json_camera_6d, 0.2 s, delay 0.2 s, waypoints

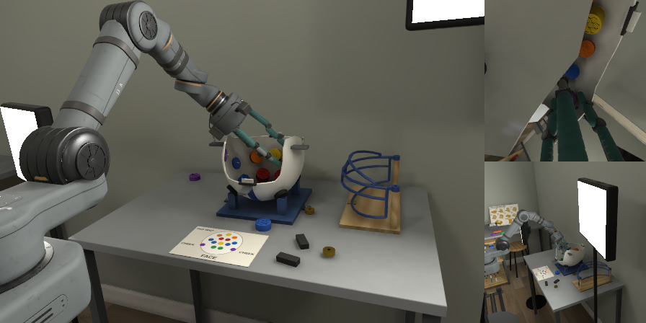R 92 -19 984, 75 63 22, 16 -50 85, 56. Base. Camera 437, -7 -96 -29
{"arm": {"position": [0.092, -0.019, 0.984], "rotation": [-0.645, 0.600, 0.473, 0.163, -0.496, 0.853], "gripper": 0.056}, "base": [0.000, 0.000, 0.000]}

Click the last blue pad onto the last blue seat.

{"arm": {"position": [0.072, -0.025, 0.977], "rotation": [-0.667, 0.404, 0.627, 0.310, -0.614, 0.726], "gripper": 0.061}, "base": [0.000, 0.000, 0.000]}
